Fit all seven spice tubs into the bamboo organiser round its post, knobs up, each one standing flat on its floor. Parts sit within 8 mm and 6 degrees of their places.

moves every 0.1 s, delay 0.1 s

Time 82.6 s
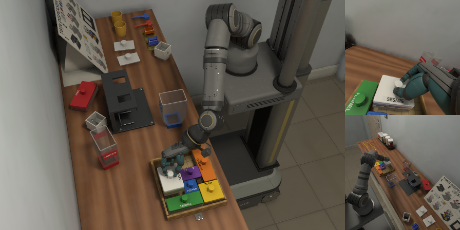C550 R496754402492591459400495508005t514527604i513551605m506537556e534671487

R501505501
R501505501
R501505502
R501506502
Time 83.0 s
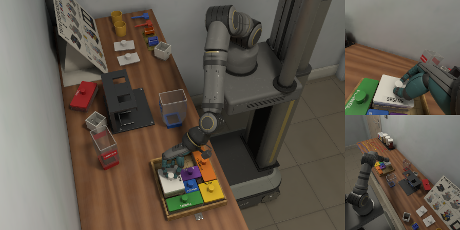C550 R496756402492591459400495508005t514527604i513551605m506537556e534672487

R501506501
R500506501t499505499i501494498
R499505500
R499505500
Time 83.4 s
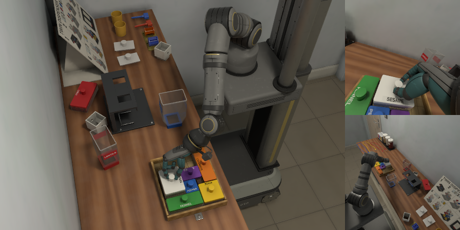C550 R497759403492591459400495508005t513526605i513551605m506537556e534673486

R500505499
R500506500
R500506500
R500506500t501507498
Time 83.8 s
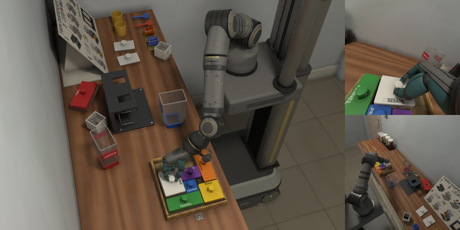C550 R497761402492591459400495508005t513526605i513551605m506537556e534674485

R500505499
R500503500
hold
R499500501
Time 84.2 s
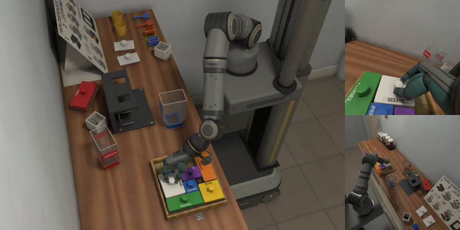C550 R497763402492591459400495508004t513527604i513551605m506537556e534675484

hold
hold
R500500501t500505499i500495499
Rt500502499i500498499
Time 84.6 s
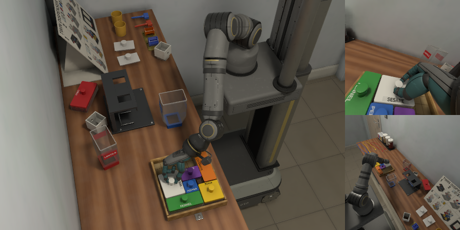C550 R497763402492591458400495508004t513527604i513552605m506537556e534676484

Rt500499500i501500500
Ri500501500
Rt500498500i500502500
Rt500498500i500502500
Rt500496500i500504500
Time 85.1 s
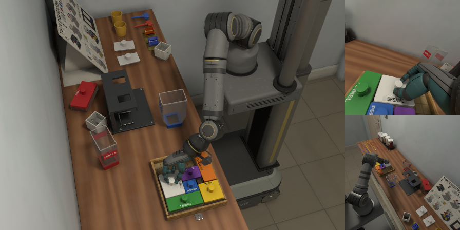C550 R497763402492591459400495508008t513525604i513554605m506537556e534676484

Rt500495500i500504500m500500502
Rm500500505
hold
Rm499500504
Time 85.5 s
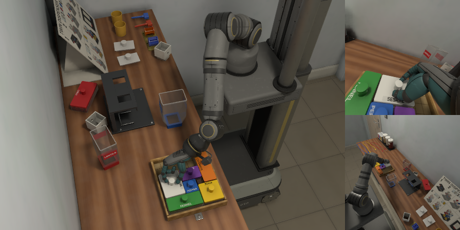C550 R497763402492591459400495508014t513520604i513558605m506537559e534676484

Ri500501500m499500503
hold
Rm500500501
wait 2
R499490501t500496500i500504500
R497479503t500494500i500505500
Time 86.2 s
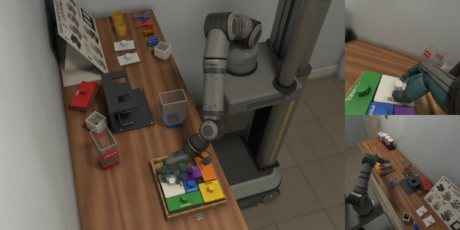C550 R497763402492591459400495508015t513520604i513559605m505536562e534675484

R492465509t500495500
R485458517
R476457528i499501500
R469461536500499499500
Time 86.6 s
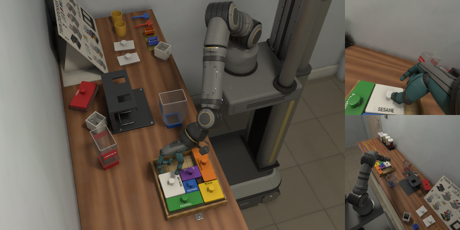C550 R493749407492591458400495508022t513515604i513564605m505536562e534667492

R463469543
R460477546
R459484548
R457488549499500499500
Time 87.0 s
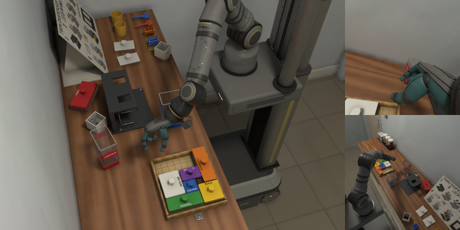C550 R479740422493591458400496507023t513515604i512564605m505536562e535659504

R457492550
R456494551
R457495550500500499500
R457495550
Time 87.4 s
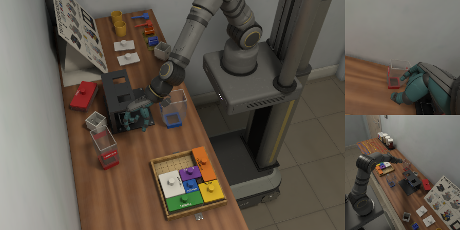C550 R464738440494590457400497507023t513515604i512564605m505536562e535657513

R457496550499500499500
R457496550
R456496550
R456496550500499499500
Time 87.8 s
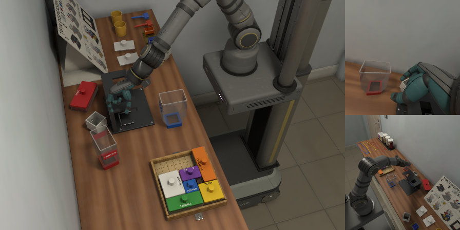C550 R449736457495590457400498507023t513515604i512564605m505536562e530657521

R456496550
R457496550499499499500
R457498551
R457501551e478525537
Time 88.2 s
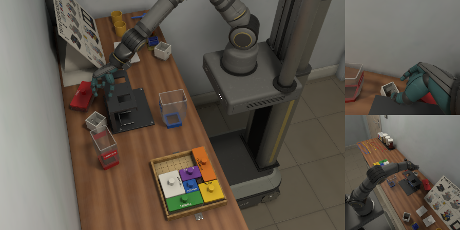C550 R433735475496590456400499506023t513515604i512564605m505536562e521663536

R457506550e478529533
R458511548500500499500e477534530
R460519546e477538527
R463528543e478541522
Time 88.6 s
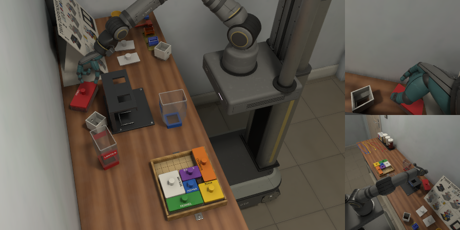C550 R418739492498590456400500506023t513515604i512564605m505536562e513675547

R471537535e481539515
R478541525e484535509
R487538515e488526504
R493531507e492518501
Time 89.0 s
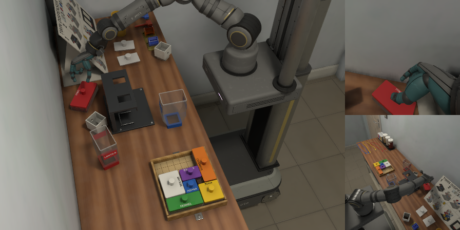C550 R409752502498590456400500506023t513515604i512564605m505536562e507688551

R498520503e496510500
R500511500e498505500
R500504500499500500500e499502500
hold
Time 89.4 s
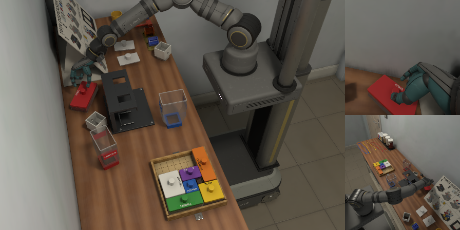C550 R409758503497589455400500506023t513515604i512564605m505536562e506691552

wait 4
R500500500
R501500499
hold
hold
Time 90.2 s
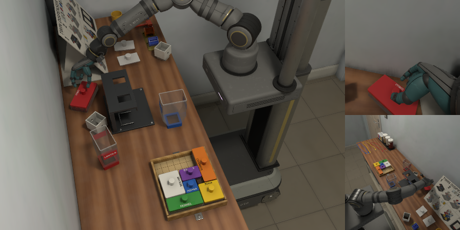C550 R409758503498589455400500506023t513515604i512564605m505536562e506691551

hold
R499508500t500503500i500497500
R499515500501500500500t500505500i500494500
R499521500
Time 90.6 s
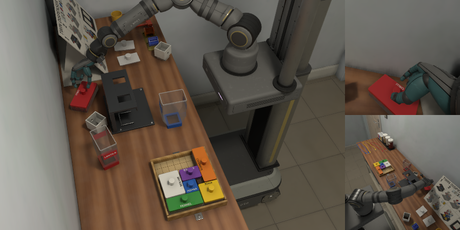C550 R409760503498589455400500506019t513517604i512562605m505536562e505692551

R499519501t500504500i500494500
R500512501t500504500i500494500
Ri500494500
Rt500504500i501494500
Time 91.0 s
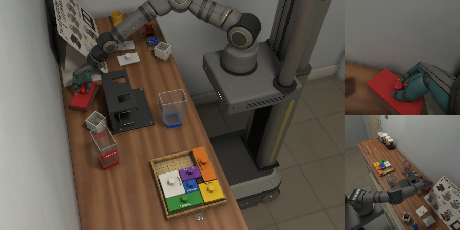C550 R409765503497590456400500506011t513521604i513555606m505536562e504694551

R500500500t500504500i501494500
Rt500504500i501494500
Rt500504500i501494500
Rt500502500i500496499
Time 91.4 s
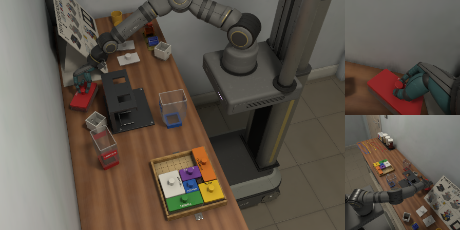C550 R409765503497590456400500506006t513524605i514550606m505536562e504694551

Rt500506498i501493497m500500498
Rm500500497
Rt500509498i501492498
Rm500500497
R500498500m500500497
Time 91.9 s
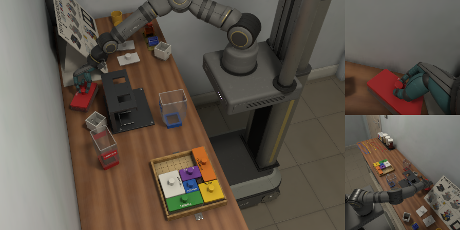C550 R409765503497590456400500506005t513524604i513549606m505536559e504694551

R500491500
R500481500
R500464500t501508498i501491497m500500498
R500451501
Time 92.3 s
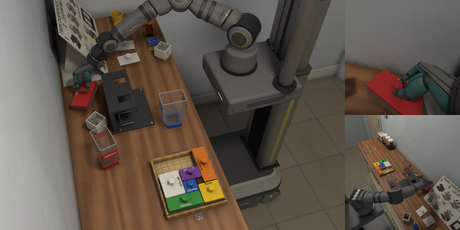C550 R409762503498590456400500506005t512525605i513549606m505537557e505692551

R500440501
R501435500e512474498
R503434497500501500500
R509437492500502500500
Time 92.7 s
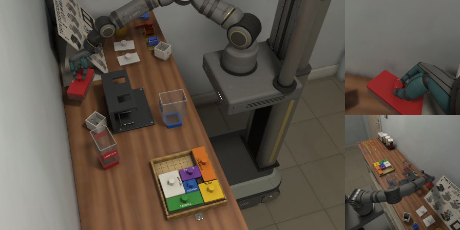C550 R409741503497590456400500507005t512525605i513549606m505537555e509683551

R523454479500506500500
R537473468500509501500
R548489458500513501500
R551495456500515500500
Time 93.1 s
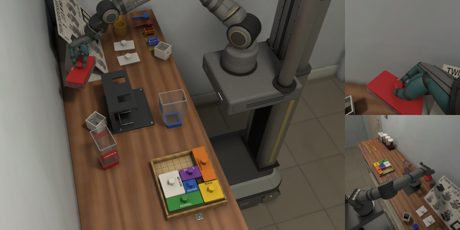C550 R417726495493590456401499514005t512525605i513549606m505537555e519668545

R551496456500517500500
R551496456500518500500
R551495456500519500500
R551495456499520500500
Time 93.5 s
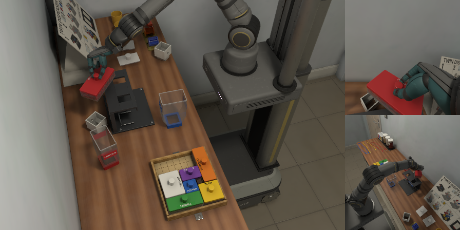C550 R436725479484590459406499534005t512525605i513549606m505537555e533655528

R550495457499521500500
R550495457499522501500
R550495456500522501500
R550496455500521500500
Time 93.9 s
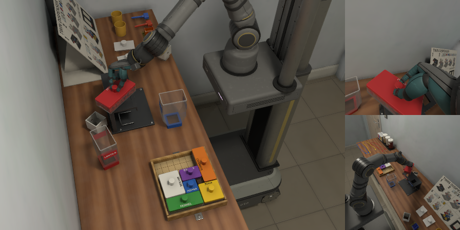C550 R453724464473589464418498557005t512525605i513549606m505537555e539653520

R550497455500521500500
R550499455500520500500
R551502455500520500500
R550505456500519500500
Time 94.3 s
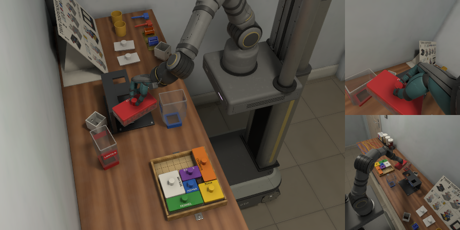C550 R471723448464589472435497576005t512525605i513549606m505537555e535657509

R549512458500517500500
R547519460500515500500t502508498i501492497m500501499
R542531463500514500500
R537540468500512500500
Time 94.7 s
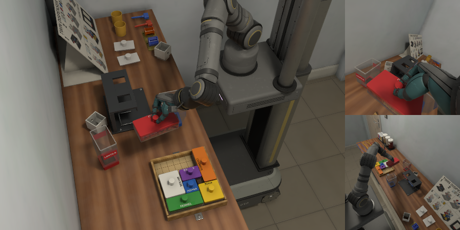C550 R489728432459589480452497588006t513524605i513549606m505537555e533667492

R527547476
R518548485500503500500
R509542493
R504533497
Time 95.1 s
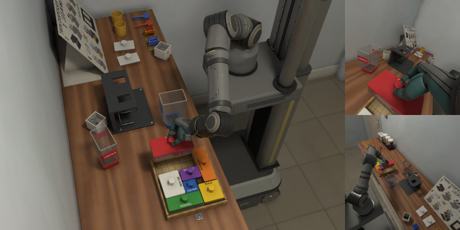C550 R498746424457589484460497592006t513524605i513549606m505538555e533679481

R502520499
R501511500
R500503501
hold
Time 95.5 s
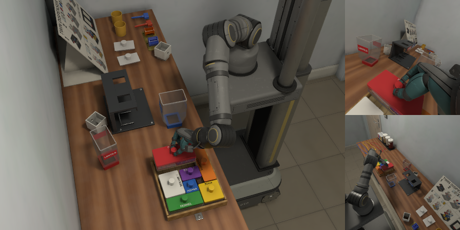C550 R499752423457589484460497592006t513524605i513549606m505538555e533682480

hold
hold
hold
hold
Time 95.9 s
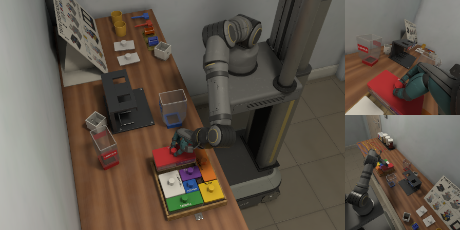C550 R499752423457589484460497592006t513524605i513549606m505538555e533681480

hold
R499499502
hold
hold
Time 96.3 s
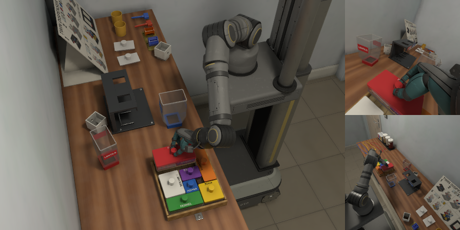C550 R499752423457589484460497592006t513524605i513549606m505538555e533681480

hold
hold
R500501501499499501500
R501503502
